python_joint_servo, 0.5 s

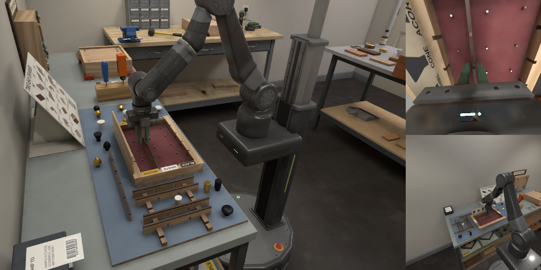R joints -2 41 92 0 47 93, 536 -46 48, 0 0 -100, -100 2 0, 16. Torso joints 476. Base. Camera 781 896 660, -40 -75 -52, -90 44 6
arm.servo_j([-0.041, 0.711, 1.612, -0.001, 0.816, 1.628])
arm.gripper.move(0.016)
torso.move(0.476)
base.move(0.000, 0.000, 0.000)

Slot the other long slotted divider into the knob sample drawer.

arm.servo_j([-0.083, 0.640, 1.412, 0.013, 1.179, 1.669])
arm.gripper.move(0.031)
